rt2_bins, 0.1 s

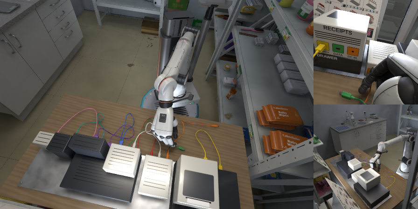R 592 -236 58, 23 32 -92, 81 -58 0, 9, tips 21 45 177, 32 88 178, 1 62 105, -16 57 94, -31 56 84. Base. Camera 854 -434 810, -54 18 -82, 24 97 5

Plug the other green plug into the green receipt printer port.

0 131 130 127 128 129 128 239 128 128 128 128 128 128 128 128 128 128 128 128 128 128 128 128 128 128
